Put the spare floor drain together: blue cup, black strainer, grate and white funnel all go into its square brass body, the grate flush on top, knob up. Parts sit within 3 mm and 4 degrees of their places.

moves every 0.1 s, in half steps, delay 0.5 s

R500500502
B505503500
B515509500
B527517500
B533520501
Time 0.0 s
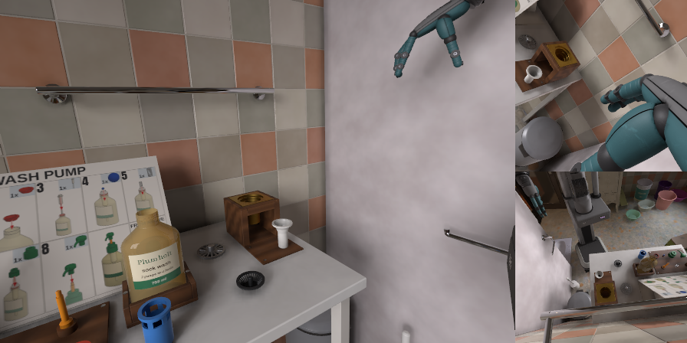C512 R585480380500600500426500567081t513490603i518589604m503590605e606438287

B528517501
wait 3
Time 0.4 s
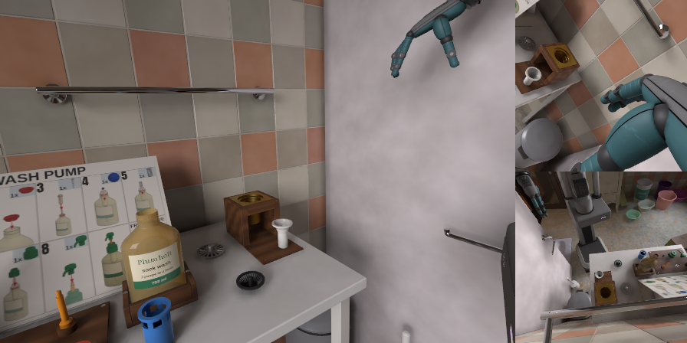C512 R580480381500600500426500567081t513490603i518589604m503590605e600438288

hold
hold
hold
hold
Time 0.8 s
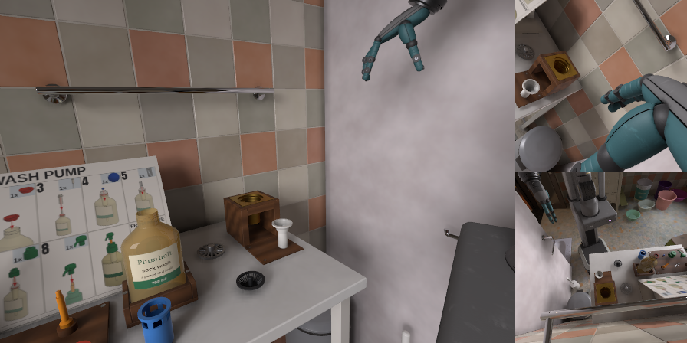C512 R571480383500600500426500567081t513490603i518589604m503590605e592438290

R479512492500498500500t500502501i500498501m500497500
R456528484t500508501i500492501m500492500
R424548470500494500500t500511501i500489501m500488500
R402562459500492500500t500508502i500495501m500496500
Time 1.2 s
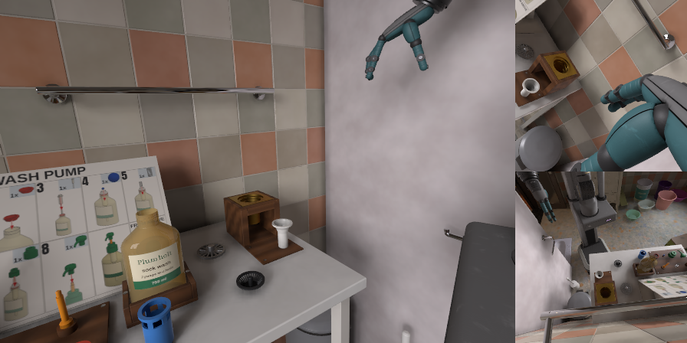C512 R571480383500600500426500567081t513490603i518589604m503590605e592438290

R387572452500490500500t500501500i500500499m500499500
R382576447500488500500t500501500i500499500m500500499
R378578447500488500500t500511500i500492500m500495500
R378578447500486500500t500499499i500498500m500498500
R378578447500486502500t500500499i500499500m500498501
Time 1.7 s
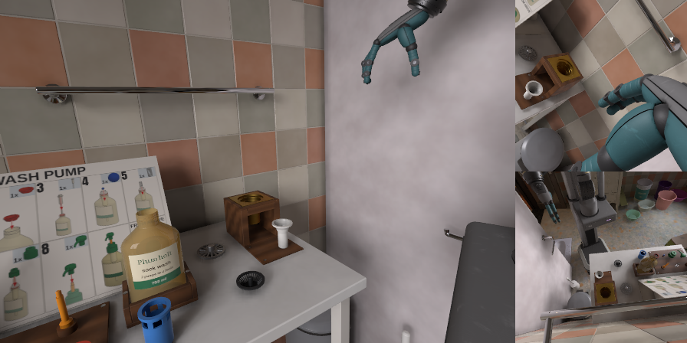C512 R565485380500600500425500566069t513498605i518580606m503580605e593438287

R378578447500484502500t500510500i500493500m500494500
R378580447500484502500t500499500i500501500m500499500
R378580447500484500500t500498500
R378580447500484500500
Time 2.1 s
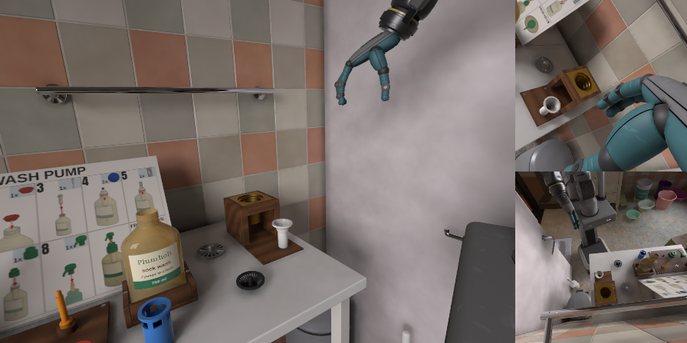C512 R544498371501600500421501561060t513505605i518575606m503578605e594439285

R378578447500482502500
R378578447500482502500
R378578447500482502500
R377578449500484502500
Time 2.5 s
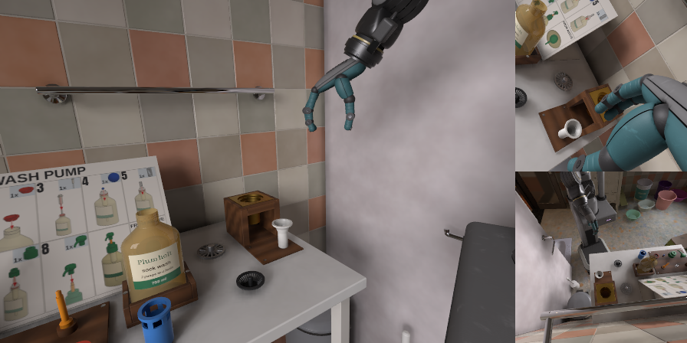C512 R526510363500600500416500554059t513504605i518576606m503576605e590437290

R378580447500484500500
R378580447500484500500
R376578446500484500500
R376578446500484502500
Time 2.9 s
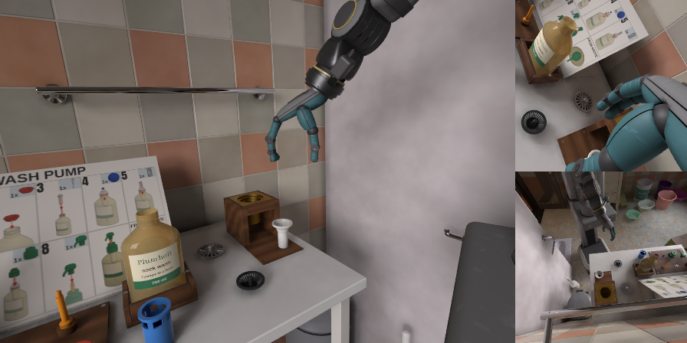C512 R509520356500600500412500547063t513502605i518577606m503577605e580436298

R376576446500484502500
R376578446500486502500
R376576446500488502500
R381576449500490502500
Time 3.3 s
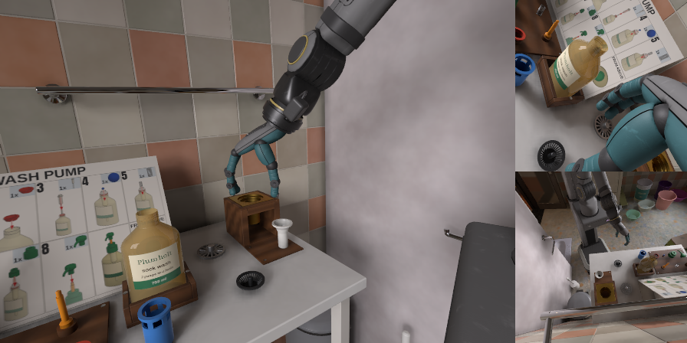C512 R491533347501600500408501540063t513502605i518577606m503577605e563438304

R392574456502490502500
R419570467
R445562478502494502500
R469542490
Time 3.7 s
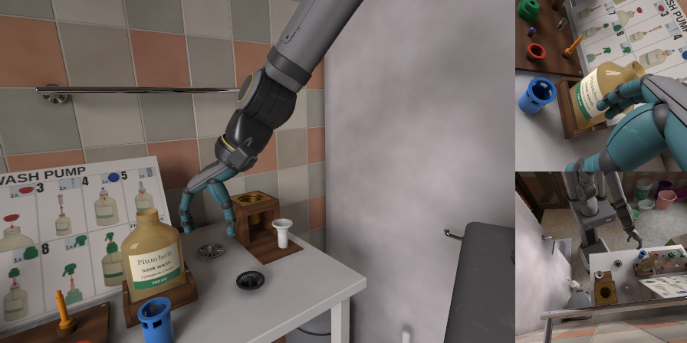C512 R472545339501600500405501532063t513502605i518577606m503577605e547445309

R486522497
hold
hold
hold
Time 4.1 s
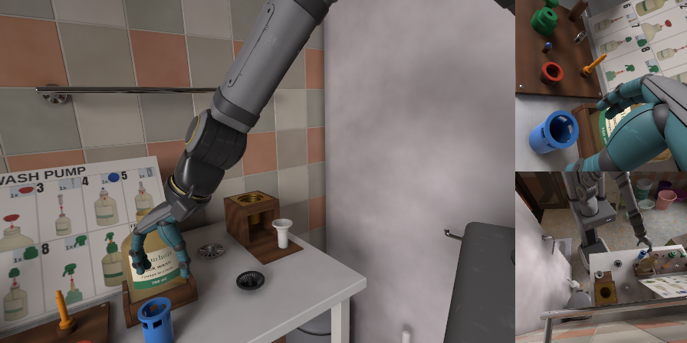C512 R457556332501600500404501527063t513502605i518577606m503577605e534454310

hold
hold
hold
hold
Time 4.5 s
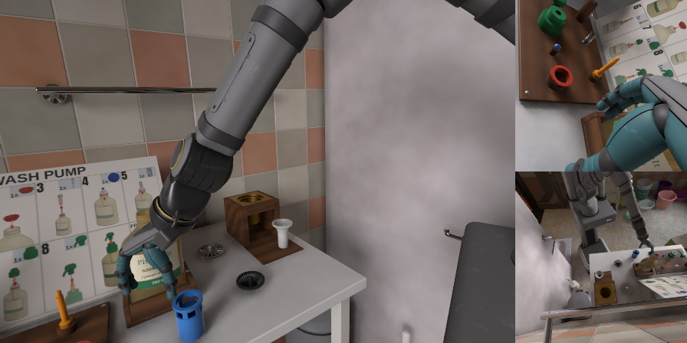C512 R454561331500600500404500526063t513502605i518577606m503577605e532457312

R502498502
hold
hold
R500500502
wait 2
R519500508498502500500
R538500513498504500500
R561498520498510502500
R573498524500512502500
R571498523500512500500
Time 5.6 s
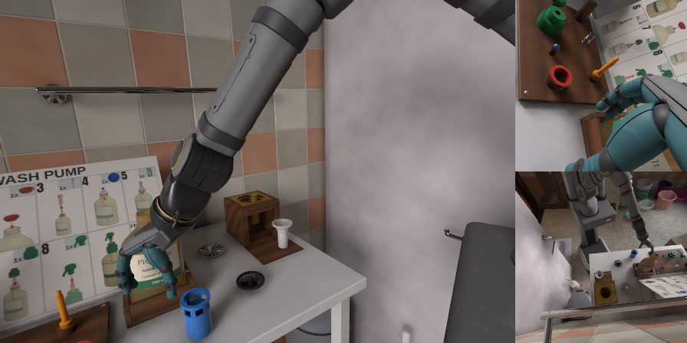C512 R454561331500600500404500526063t513502605i518577606m503577605e532457312

R559498519500508500500
R541500512
hold
R509500504
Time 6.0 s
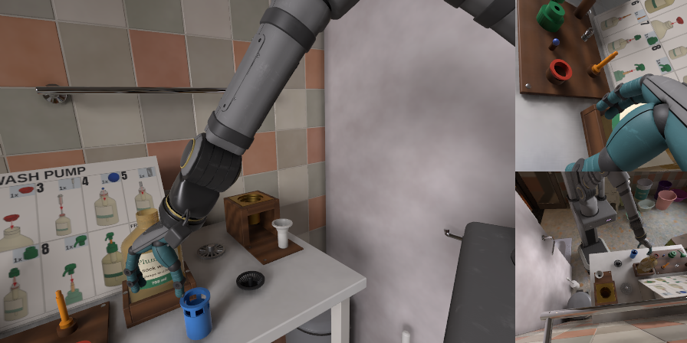C512 R460561333500600500404500529063t513502605i518577606m503577605e537454318

hold
hold
R500514502e497512516
R501528504e493522527
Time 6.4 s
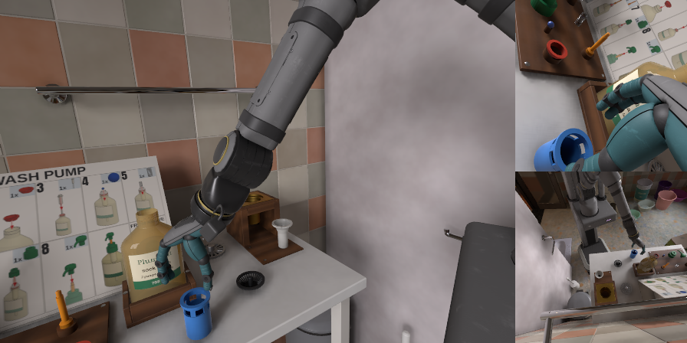C512 R468560336500600500406500533063t513502605i518577606m503577605e543452322

R501540504e489528535
R501540504e490530533
R502534500e491526527
R502526502500502500500t500502500i500498500m500497500e494520521
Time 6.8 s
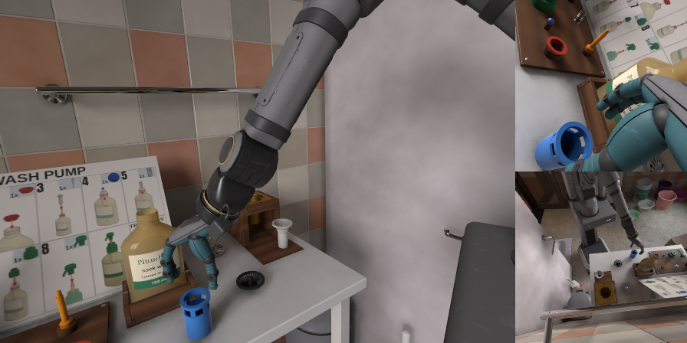C512 R469561336500600500406500533063t513502605i518577606m503577605e543452323

Rt500507500i500493500m500492500e495512513
R502508502t500511500i500489500m500488500
Rt500511500i500489500m500489500
R500502500t500508500i500496500m500495500
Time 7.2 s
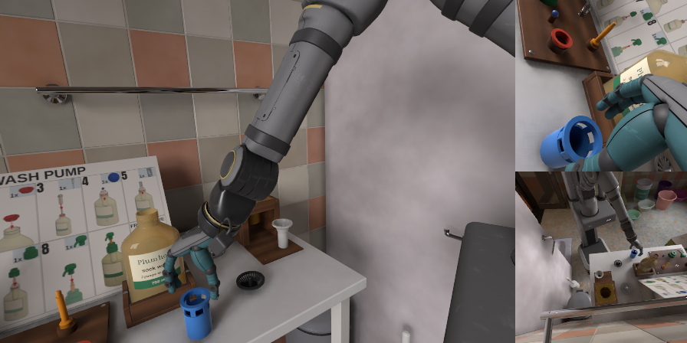C512 R469567336500600500406500533063t513502605i518577606m503577605e541457327

Rt500499500m500500499
Rt500503499i500498499m500499499
Rt501506499i500496499
Rm500498500
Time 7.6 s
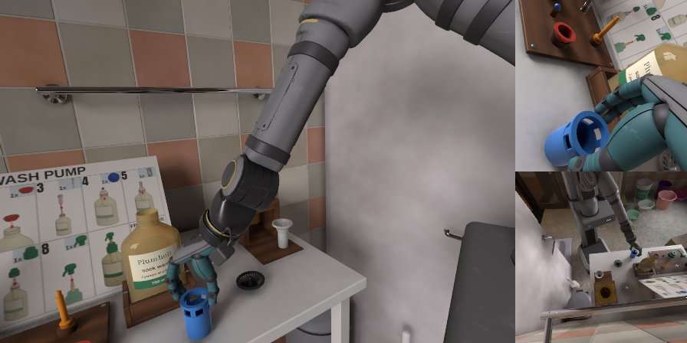C512 R469569336500600500406500534044t513511605i518568606m503566605e541458329

Rt500507500i500495500m500497500
Rm500496500
R502496502
R503478507m500497500
R505454515500502500500
R511430539500508500500
R516416566500514500500
R524414592500518500500
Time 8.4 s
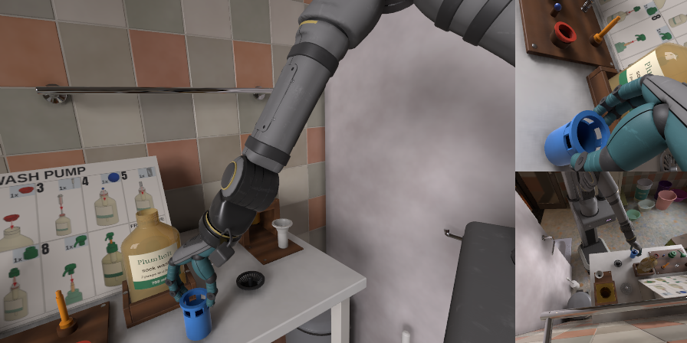C512 R469569336500600500406500534043t513511605i518566605m503565605e541458329

R527416609500522500500
R529422619500524500500
R530426624500528500500
R529430628500530500500
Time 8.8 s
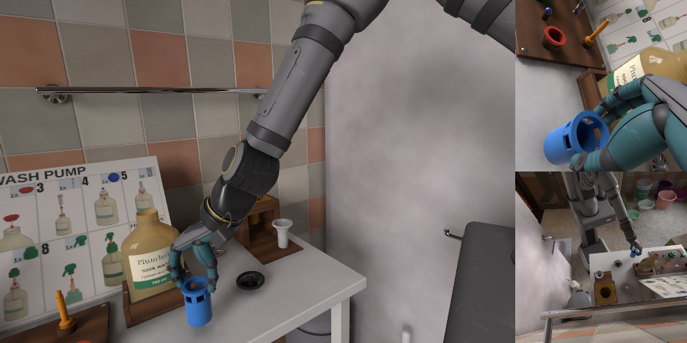C512 R470561341500600500407500537043t512511605i518566605m503565605e544453324

R531436630500530500500
R532444632502530500500
R534450635502530500500
R535458637502532500500
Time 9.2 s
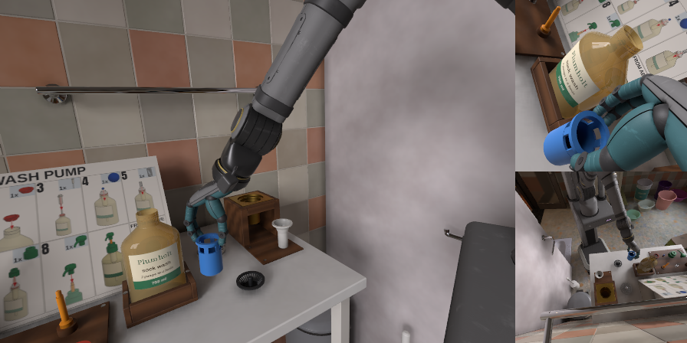C512 R474549358500600499412500548043t512511605i518566605m503565605e546448317

R535464639500532500500
R537474641500530500500e468542539
R537482641500528500500
R535490641502526500500
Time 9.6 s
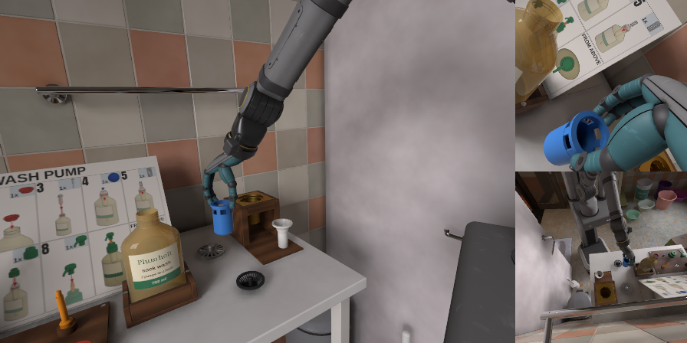C512 R479539380500600500422500563043t512511605i518566605m503565605e544448315

R535498639502524500500
R533510628502520500500
R528524613502516500500
R520536579502512500500
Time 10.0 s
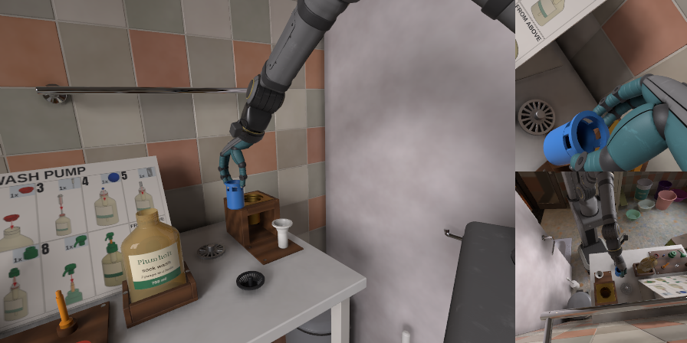C512 R484535399500600499432501573043t512511605i518566605m503565605e540454321

R512542547t501507499
R505534519
hold
hold
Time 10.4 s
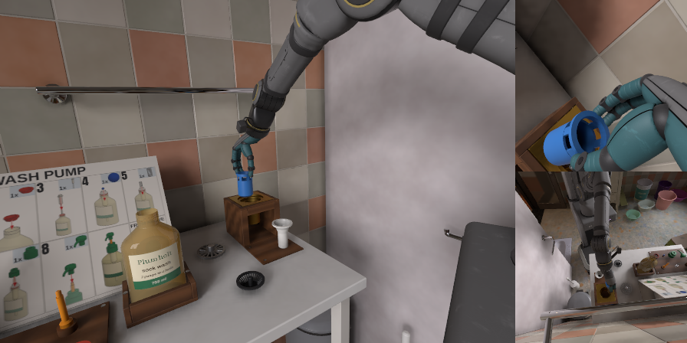C512 R489536419500600499441500580043t512511605i518566605m503565605e537464332

hold
hold
hold
R500516500502500498500
